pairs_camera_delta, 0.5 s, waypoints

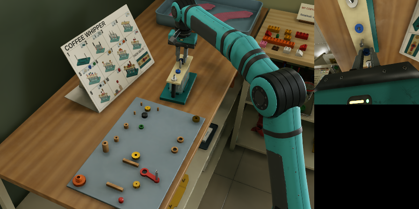R 103 -194 1492, -1 75 66, -95 -22 23, 19. Camera 980, 1 -75 -67

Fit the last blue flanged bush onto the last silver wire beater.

position x=+4 y=+2 z=+2 rotation rx=+0.1 ry=+0.0 rz=+0.0 grip=-19
